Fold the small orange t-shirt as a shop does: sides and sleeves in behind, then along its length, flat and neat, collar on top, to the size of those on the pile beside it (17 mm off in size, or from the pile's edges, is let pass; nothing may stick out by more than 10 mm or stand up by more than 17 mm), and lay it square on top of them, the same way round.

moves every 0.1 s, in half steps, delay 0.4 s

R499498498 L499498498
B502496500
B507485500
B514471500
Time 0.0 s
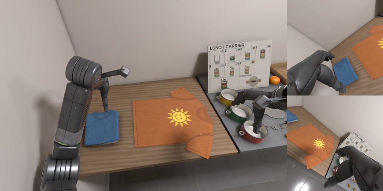C544 R581608340500600500485500599096t515488623i521606624m504606625r487607622l472604602e640543261 L460608365500600500515500401096t515512623i521394624m504394625r487393622l472396602e435619301

B521459501
B525451501
R507502507 B526447501
B525450500
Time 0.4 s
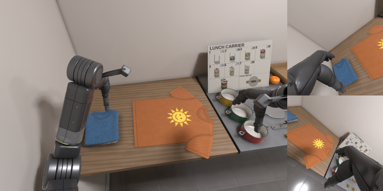C544 R582608340500600500485500599096t515488623i521606624m504606625r487607622l472604602e642543263 L461608366500600500515500401096t515512623i521394624m504394625r487393622l472396602e437619302

B522457500
B516468500
B508483501
hold
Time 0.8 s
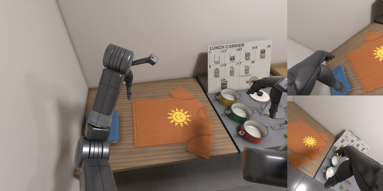C544 R603609356500600500485500599096t515488623i521606624m504606625r487607622l472604602e660543275 L483608381500600500515500401096t515512623i521394624m504394625r487393622l472396602e455619315

hold
hold
hold
hold
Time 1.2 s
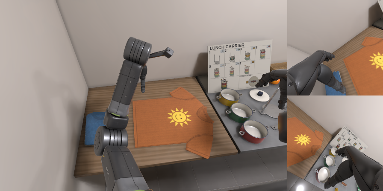C544 R614609364499600500484500599096t515488623i521606624m504606625r487607622l472604602e672542285 L494608389499600500516500401096t515512623i521394624m504394625r487393622l472396602e467619323

hold
hold
L495498496
hold
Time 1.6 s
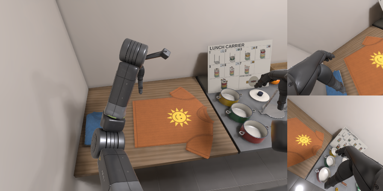C544 R612608362500600500484500599096t515488623i521606624m504606625r487607622l472604602e672542285 L492608387500600500516500401096t515512623i521394624m504394625r487393622l472396602e467619323

hold
hold
hold
R502498499
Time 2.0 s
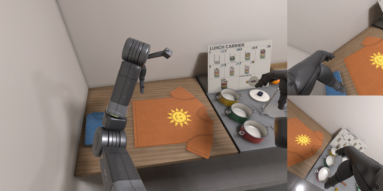C544 R613608363500600500484500599096t515488623i521606624m504606625r487607622l472604602e672543285 L492608388500600500516500401096t515512623i521394624m504394625r487393622l472396602e467619323

R507498500500502500500
R515502502501504502500e514518496
R526504505503506501500e523530495
R537510507503508501500e532542494
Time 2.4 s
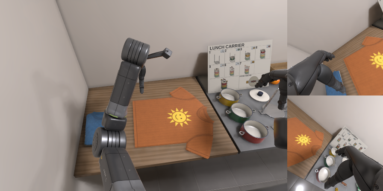C544 R613608363500600500484500599096t515488623i521606624m504606625r487607622l472604602e672543285 L492608388500600500516500401096t515512623i521394624m504394625r487393622l472396602e467619323

R546514509503510501500e535550492
R550522509502512503500e538562493
R554530511502512503500e541574494
R554538511499512503500e541586498
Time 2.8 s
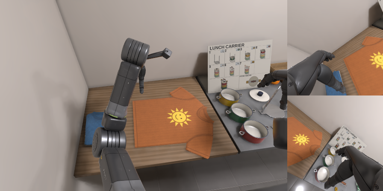C544 R616609364499600501487499599096t515488623i521606624m504606625r487607622l472604602e675546284 L492608388500600500516500401096t515512623i521394624m504394625r487393622l472396602e467619323

R551548511499512503500e539598502
R544558510497512502500e535604507
R533566512497512502500e529614513
R522576512496510500500e520622521
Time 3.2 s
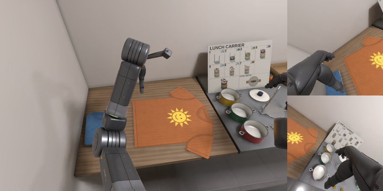C544 R627614366497600502494498600096t515488623i521606624m504606625r487607622l472604602e682557283 L492608388500600500516500401096t515512623i521394624m504394625r487393622l472396602e467619323

R507580515496506500500
R489584516494504501500e497628537
R472582520494502501500e483630546
R454576521496500500500
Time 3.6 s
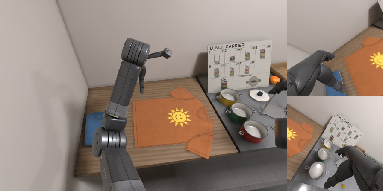C544 R635626369495600500502500600096t515488623i521606624m504606625r487607622l472604602e689577284 L492608388500600500516500401096t515512623i521394624m504394625r487393622l472396602e467619323

R439568523497498499500
R427560522497496499500
R413550523499494498500
R406540523499494498500
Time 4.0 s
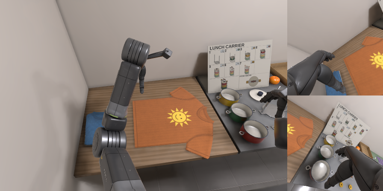C544 R632642372494600497505504600096t515488623i521606624m504606625r487607622l472604602e689601291 L492608388500600500516500401096t515512623i521394624m504394625r487393622l472396602e467620323

R401530519501492497500e425578565
R401520514502492496500e422568560
R401512512504490495500e422558556
R405502510505492497500e424544552
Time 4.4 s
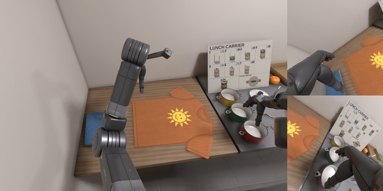C544 R618654377494600495502506600096t515488623i521606624m504606625r487607622l472604602e679622302 L492608388500600500516500401096t515512623i521394624m504394625r487393622l472396602e467619323

R414498506505492497500e430534546
R421494502505492497500e435526540
R432492500505492497500e444520535
R445490499505494497500e455512526
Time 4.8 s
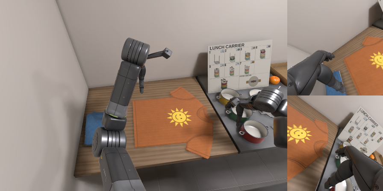C544 R600658380497600495497504600096t515488623i521606624m504606625r487607622l472604602e665635314 L492608388500600500516500401096t515512623i521394624m504394625r487393622l472396602e467619323

R460490499e465508519
R473492498503498498500
hold
hold
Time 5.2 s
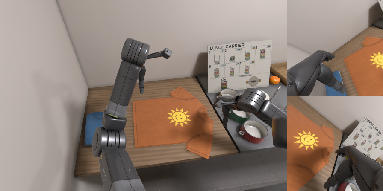C544 R586657381499600498492502600096t515488623i521606624m504606625r487607622l472604602e652641322 L492608388500600500516500401096t515512623i521394624m504394625r487393622l472396602e467619323

R498498497
hold
hold
hold
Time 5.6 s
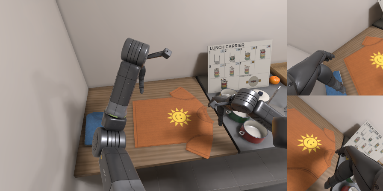C544 R581656381500600500491500600096t515488623i521606624m504606625r487607622l472604602e647642324 L492608388500600500516500401096t515512623i521394624m504394625r487393622l472396602e467619323

hold
R501496497
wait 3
R499502498t500502501i500498501m500497500r500497500l500498501 L498508497t500498501i500502501m500503500r500503500l500502501
R499506498t500508501i500492501m500492500r500492500l500494503 L497522492t500492501i500508501m500508500r500509500l500506503e483512487
R499510498t500511501i500489501m500488500r500488500l500492504 L496536490t500489501i500511501m500512500r500512500l500508504e471516480
R499512498t500512500i500487500m500488500r500488500 L495542489500502500500t500488500i500513500m500512500r500512500e461516475
R500516500t500512500i500489500m500488500r500488500l501496502 L494548487t500488500i500511500m500512500r500512500l501505502e460518470
R500518500t500513500i500488500m500488500r500488500l501493503 L493556485t500488500i500512500m500512500r500512500l501507503e457520465
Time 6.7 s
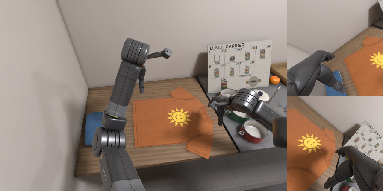C544 R581656381500600500491500600096t515488623i521605624m504606625r487606622l472604603e647642324 L492608388500600500516500401096t515512623i521395624m504394625r487394622l472396603e467620323

R500520500t500514500i500488500m500488500r500488500l501488503 L493564485t500486500i500512500m500512500r500512500l500511503e458524462
R500522500t500513500i500489500m500488500r500488500l500491502 L493570485500502500500t500487500i500511500m500512500r500512500l500515502e467532462
R500524500t500503500i500499500m500499500r500495500l500490500 L493574485t500499500i500502500m500504500r500506500l500511500e476542461
R501524502t501516498i500492499m500496499r500495500l500491500 L494576483t500490499i500505499m500503499r500505500l500508500
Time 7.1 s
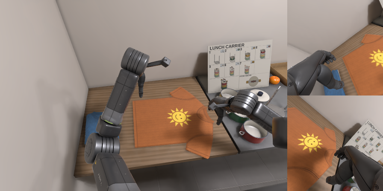C544 R581659381500600500491500600073t515502624i521590625m504591625r488591622l472596606e647643323 L491616386500600500515500401073t515497624i521410625m504409625r488409622l472404606e461623319

R498526501t500501500i500496500m500496500r500497500l500497500 L496582482500502500500t500501500i500503500m500502500r500502500l500500499
R498526501t500502500i500495500m500495500r500496500l500496500 L493582481t500497500i500505500m500505500r500503500l500503500
R498526501t500499500m500500501r500498500 L493582481500504500500t500492499i500504500m500503500
R500528500t501517496i500491498m500497499l500497500 L491584482t502473493i500513497m500507498
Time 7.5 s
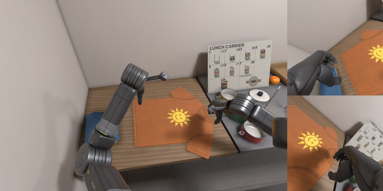C544 R581663381500600500491500600046t515517624i521578626m504578625r488578622l473584609e648644322 L490629384500600500514500401046t515484624i521422626m504422625r488423622l473420609e454629311

R500526500t500499500i501500500m500498500 L494582483t500498500i500502500m500501500
R500526500t499496501i500502500 L494580483502502499500t500507502i500497501
R501524502 L494576483e499538453
R500524500 L495574484500502500500e503536456
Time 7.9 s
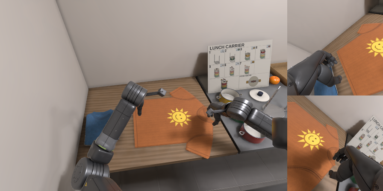C544 R581668382500600500491500600039t515521624i521573625m504575625r488574622l473577609e648646320 L489645381500600500513500401039t515480624i521427625m504426625r488426622l472423609e452637303

R500520500 L493566485500502500500
R498518501 L494560487
R500516500 L494554487
R500516500 L497548488
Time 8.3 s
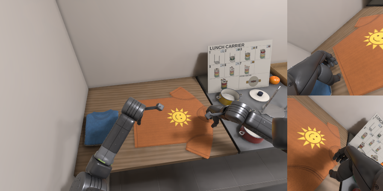C544 R581674382500600500491500600036t515522624i521573625m504573625r488574622l473576609e648648318 L488661378500600500511500401035t515477624i521428625m504427625r488426622l472424609e450645293

R500512500 L496538490500502500500
R500510500498500501500 L497530492
L500518496
hold
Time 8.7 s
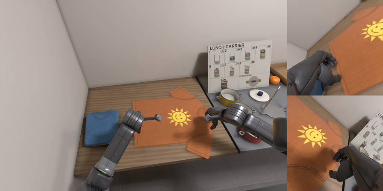C544 R581678383500600500491500600038t515521624i521573625m504573625r488574622l473576609e648649317 L487674375500600500510500401037t515479625i521427626m504427625r488426622l472424609e450650287

hold
hold
hold
hold
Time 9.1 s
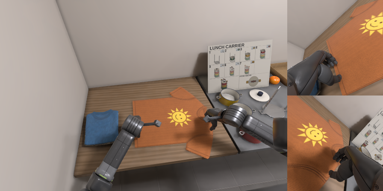C544 R581680383500600499491501600038t515521624i521573625m504573625r488574622l473576609e648649316 L486680374500600500509500400037t515479625i521427626m504427625r488426622l472424609e450651283

L499496498
L499494498
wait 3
R501500497 L502500499
R501506497 L502506499
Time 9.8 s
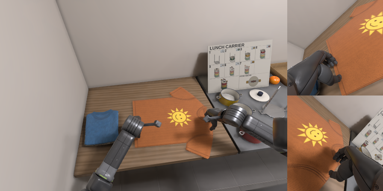C544 R581680383500600499491501600038t515521624i521573625m504573625r488574622l473576609e648649316 L486680374500600500509500400037t515479625i521427626m504427625r488426622l472424609e450651283

R499514498 L502514499
R500518500 L501518497
R499518498 L501516497
R502514499 L499514498
R501514497 L500514500
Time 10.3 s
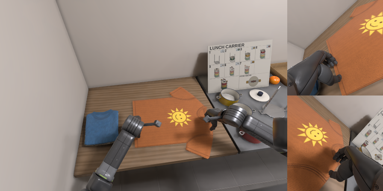C544 R581681383500600499491501600038t515521624i521573625m504573625r488574622l473576609e648650316 L486680374500600500509500400037t515479625i521427626m504427625r488426622l472424609e450651283

R502512499 L502512499
R501510497 L501510497
R501510497 L501510497
hold
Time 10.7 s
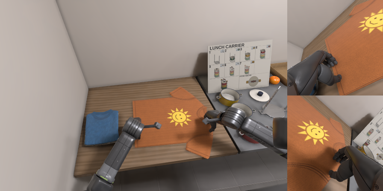C544 R580684383500600499491501600038t515521624i521573625m504573625r488574622l473576609e648651315 L486684374500600500509500400037t515479625i521427626m504427625r488426622l472424609e451652282

L500508500t500501500
R502508499t501499500
Ri500500501 L499506498t500502500i500499500
R502506499m500501501
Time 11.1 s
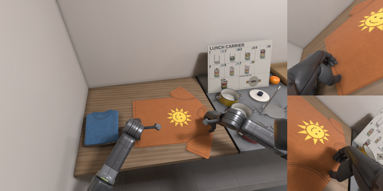C544 R580685383500600500491500600037t515521624i521573625m504573625r488574622l473576609e648651314 L486685374500600501509501400037t515479625i521427626m504427625r488426622l472424609e451653282

Lm500499501
Lt500502500
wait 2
Rt500504500i500494500m500495500r500495500l500496500 Lt500496500i500505500m500505500r500505500l500505500
hold
Rt500504500i500493500m500495500r500495500l500496500 Lt500495500i500505500m500505500r500505500l500505500
Rt500504500i500493499m500495500r500495500l500495500 Lt500495500i500505500m500505500r500505500l500505500
Rt500504500i500493499m500495500r500495500l500495500 Li500505500m500505500r500505500l500505500
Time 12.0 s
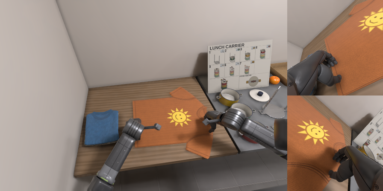C544 R580685383500600500490500600037t515520624i521573626m504573625r488574622l473576609e648651314 L486685374500600501509501400037t515480624i521427625m504427625r488426622l472424609e451653282

Rt500504500i500493500m500495500r500495500l500495500 Lt500496500i500505500m500505500r500505500l500505500
Rt500504500i500495500m500495500r500495500l500495500 Lt500495500i500506500m500505500r500505500l500505500
Rt500505500i500495500m500495500r500495500l500495500 Lt500495500i500506500m500505500r500505500l500505500
Rt500505500i500493500m500495500r500495500l500495500 Lt500495500i500506500m500505500r500505500l500505500
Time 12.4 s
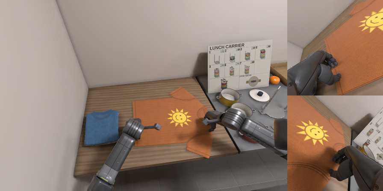C544 R581685383499600500491499600027t515524624i521566626m504566625r488567622l472570609e648651314 L486685374500600501509501400027t515475624i521433626m504433625r488433622l472431609e451653282

Rt500505500m500495500r500494500l500494500 Lt500495500i500506500m500505500r500505500l500505500
Rt500505500i500494500m500495500r500494500l500494500 Lt500494500i500506500m500505500r500505500l500505500
Rt500505500i500493499m500495500r500494500l500494500 Lt500494500i500507500m500505500r500505500l501505500
R501506497t500506500i500493499m500495500r500494500l500494500 Lt500493500i500507500m500505500r500505500l501505500
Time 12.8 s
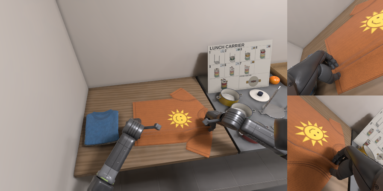C544 R581685383499600500491500600016t515528624i521560626m504560625r488561622l472564609e648651314 L486685374500600501509501400017t515471625i521439626m504439625r488439622l472438609e451653282

Rt499506500i500493499m500495500r500494500l500494500 Lt500493500i500508499m500505500r500505500l500505500
Rt499507500m500495500r500494500l500494500 Lt500492499i500508498m500506500r500506500l500505500
Rt500508499m500495500l501495500 L499506498t500497499m500506499r500506500l500505500
Rt501512496i499494498m500497498 Lt500493498i500503499m500502499
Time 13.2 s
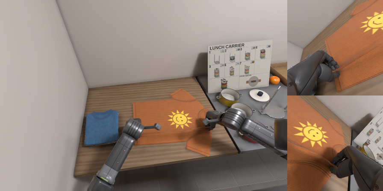C544 R581685383499600500491500600006t516533625i521553626m504554625r488554622l472556610e648651314 L486685374500600501509501400006t515466625i521445626m504445626r488445622l472444609e451653282

Rt503530488i498485494m500492496 Lt502476492i499511496m500505497
Rt505543477i497476488m501489493 Lt505461482i497519491m501509494
Rt506547473i497474486m501487493 Lt507451472i496525487m501513493
Rm502488493
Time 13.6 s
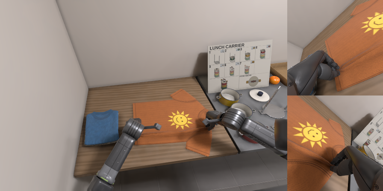C544 R580685383499600500491500600000t515535626i522550626m504550626r488547622l472550610e647651314 L487685374500600501509500400001t515466626i521450626m504449626r487452622l472450609e451653282

Li495526486m500513493
Rm500487493
hold
Li496528486
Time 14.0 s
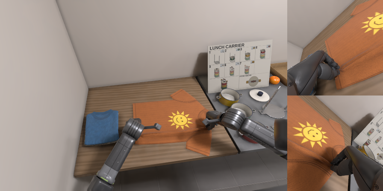C544 R580685383500600500490500600000t515537625i521550625m504549625r488547622l473549610e647651314 L486685374500600500509500400000t515463625i523449626m505449625r488454622l472451609e451653282

R500508500 Lt507453472
Rt507546473
hold
R503506501
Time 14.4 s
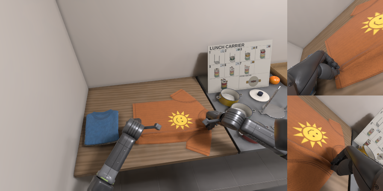C544 R580685383499600500490500600000t515538625i521550626m503548625r488547622l473549610e647651314 L487685374500600500509500400000t515462625i522448626m503450625r488454622l472451609e451653282

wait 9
R503498501 L497500499
R503490501 L496492500
R502478503502500499500 L497480502
R502468503 L495470503
R501460502502500499500 L497462502
